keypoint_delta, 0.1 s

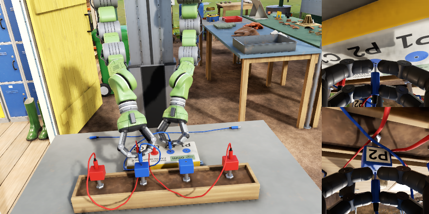R -96 505 706, 20 77 -60, 95 -1 30, 4, tips 18 -10 130, 18 10 130, -18 12 131, -18 -12 131. L 4 569 864, -21 78 -59, 94 0 -33, 4, tips 18 10 131, 18 -10 131, -18 -12 131, -18 12 131. Base. Camera 651, -3 43 90, 100 6 0

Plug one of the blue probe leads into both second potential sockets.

R500506500504501502496501499t500500500i500500500m500485491r500516490 L500505498505502502497502505t500500500i500500500m500516490r500484491 B500500500
